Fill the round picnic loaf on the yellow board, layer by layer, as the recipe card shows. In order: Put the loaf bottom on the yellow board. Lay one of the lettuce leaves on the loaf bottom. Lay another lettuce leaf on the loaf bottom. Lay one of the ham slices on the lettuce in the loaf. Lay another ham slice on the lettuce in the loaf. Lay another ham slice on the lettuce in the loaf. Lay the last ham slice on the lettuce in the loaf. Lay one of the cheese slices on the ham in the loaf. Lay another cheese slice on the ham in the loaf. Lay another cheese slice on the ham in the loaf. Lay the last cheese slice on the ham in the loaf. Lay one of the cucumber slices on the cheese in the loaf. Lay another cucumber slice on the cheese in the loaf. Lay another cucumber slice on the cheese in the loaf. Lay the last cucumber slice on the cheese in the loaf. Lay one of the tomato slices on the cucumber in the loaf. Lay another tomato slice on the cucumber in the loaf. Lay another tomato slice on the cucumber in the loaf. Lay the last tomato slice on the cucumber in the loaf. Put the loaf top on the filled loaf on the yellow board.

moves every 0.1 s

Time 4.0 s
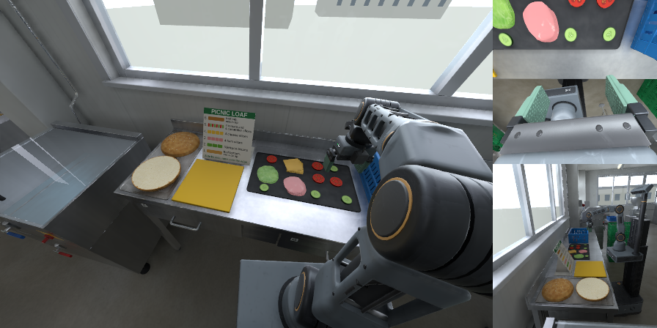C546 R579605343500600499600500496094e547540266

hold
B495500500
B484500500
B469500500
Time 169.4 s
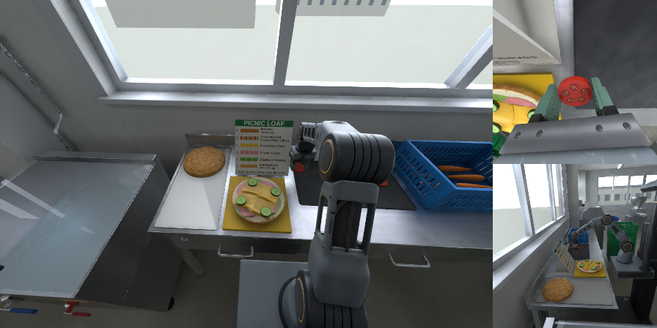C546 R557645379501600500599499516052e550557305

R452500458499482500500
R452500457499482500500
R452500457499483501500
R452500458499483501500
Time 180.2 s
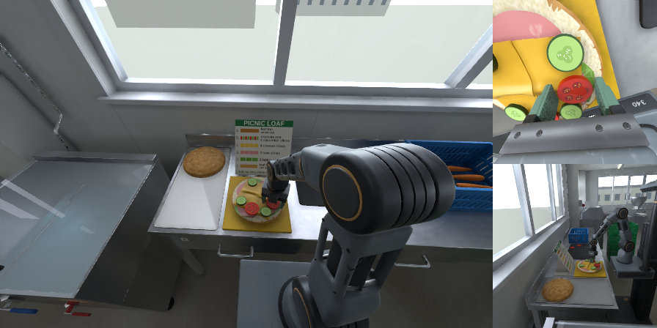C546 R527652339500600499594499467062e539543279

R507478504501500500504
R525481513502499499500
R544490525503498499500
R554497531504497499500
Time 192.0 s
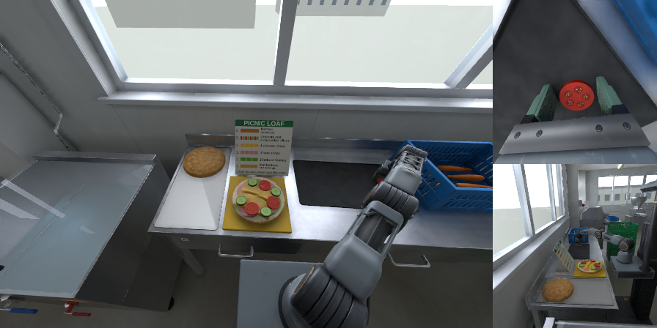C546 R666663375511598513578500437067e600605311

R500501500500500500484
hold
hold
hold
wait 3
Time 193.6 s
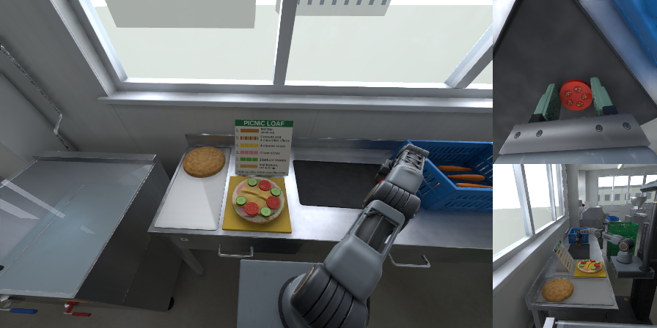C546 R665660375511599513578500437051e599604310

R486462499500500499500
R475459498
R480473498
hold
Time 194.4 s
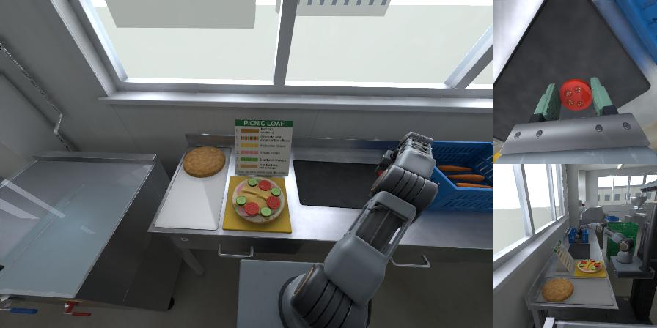C546 R658647375511598513578500437051e594586308

R477497498500498500500
R453493495500497500500
R442490493500496500500
R444492493500496501500
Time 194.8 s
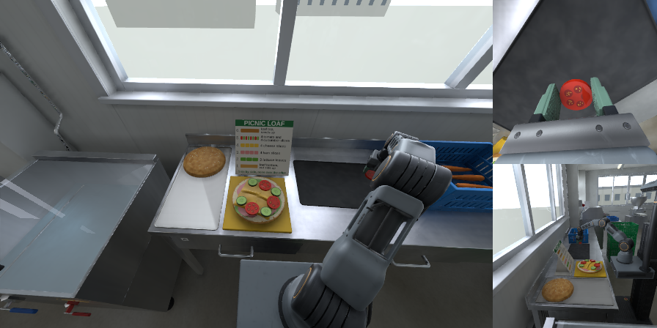C546 R639645372511598514581500441051e584570304

R443495494500496501500
R437497494500496501500
R434499494500495501500
R435500493500495500500
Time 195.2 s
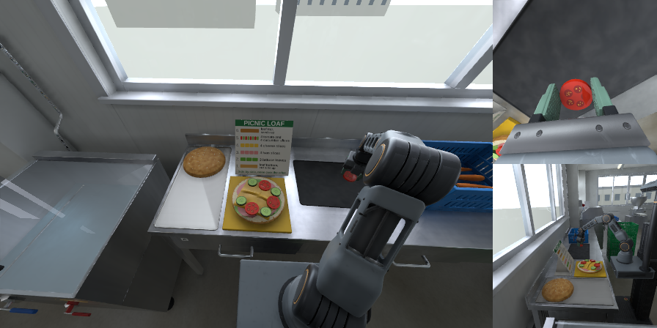C546 R612644369510598515584500446051e569557298

R434500493499495500500
R434500494499495501500
R435500494500496501500
R435500493500496501500
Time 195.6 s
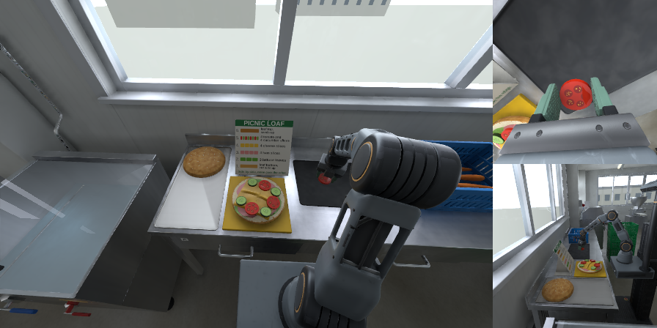C546 R583644366509598516588500452051e556549292

R434500493500495501500
R434500494500495501500
R434500494499495501500
R434499494500495501500
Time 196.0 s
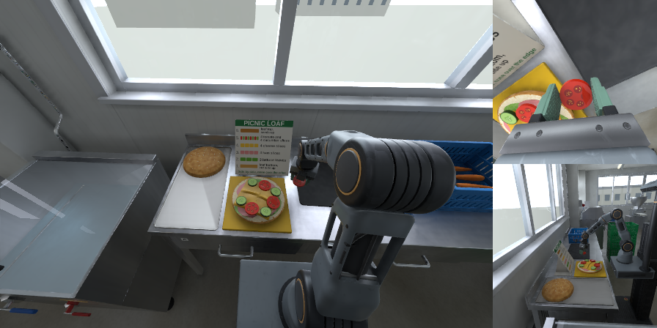C546 R554644362508598516591500459051e546545286

R434500494500495501500
R434500494500495500500
R434500495500496500500
R434500494499496501500
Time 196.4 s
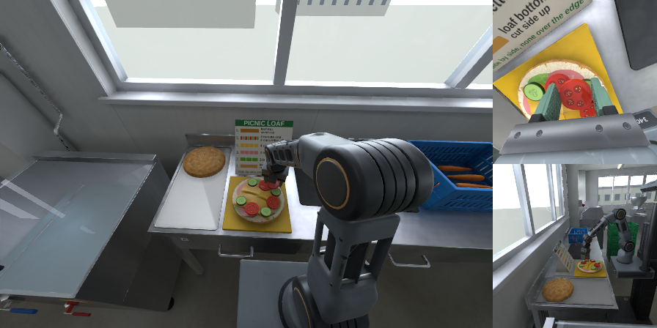C546 R525644359507598517594499465051e538544284

R435500494499495501500
R438500495500495501500
R449504495500497501500
R465510497500498501500
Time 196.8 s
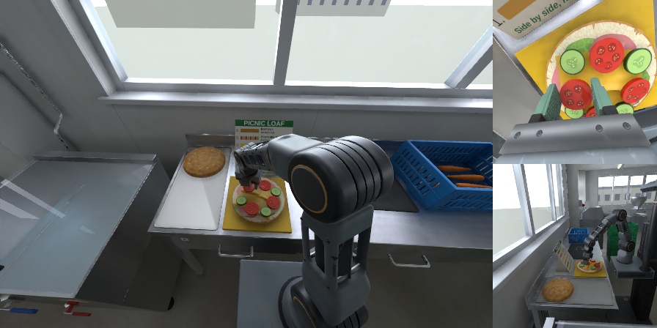C546 R502645356506598517595499470051e530546285

R481515500
R492518501
R498513501
R500505500
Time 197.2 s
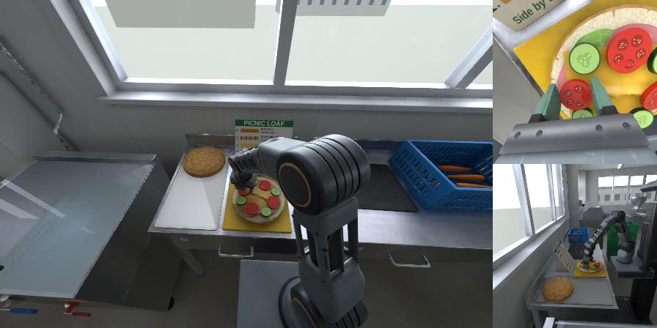C546 R499651356505598517596500471051e527548289

R500501500
hold
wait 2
R500500500500499500512
hold
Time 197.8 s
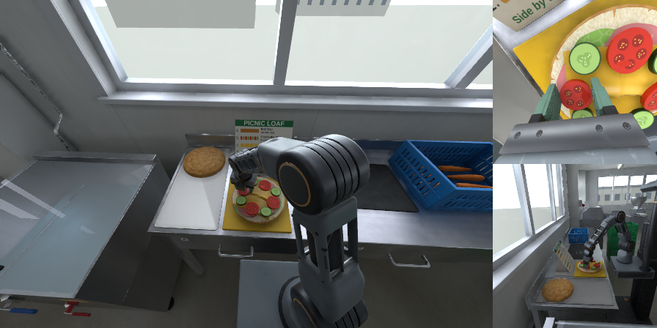C546 R498651356505598517596500471051e527549289

R500500500500500500500
hold
hold
hold
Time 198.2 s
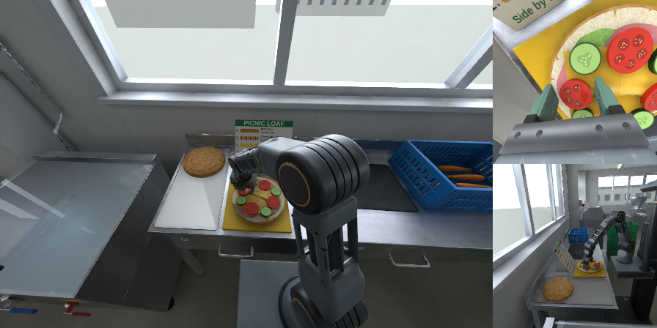C546 R498651356505598517596500471063e527549289

hold
hold
R500488500
R498474503
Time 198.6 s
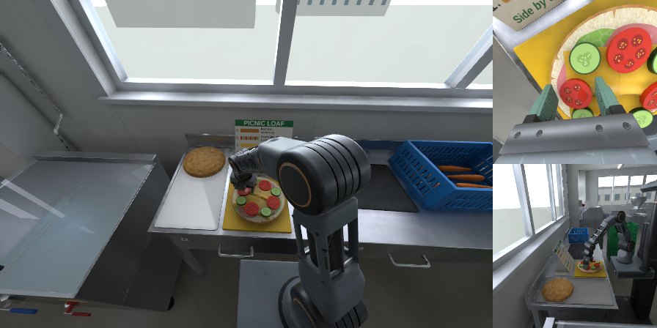C546 R498649356505598517596500471063e527548288

R489461512
R480455521
R475451526
R475451527500498500460
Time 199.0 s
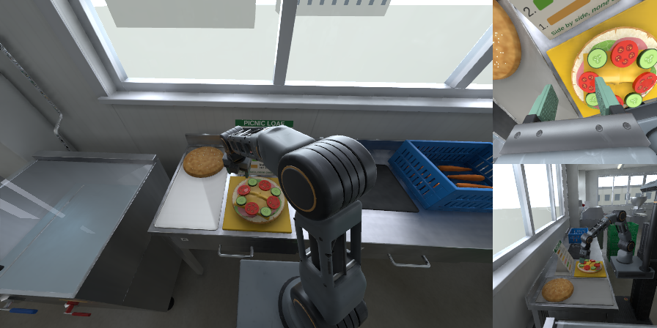C546 R491630364505598517596500471063e527548287

R476460527502487498460
R477473526505475496460
R480486522507467495500
R483495519509463495500
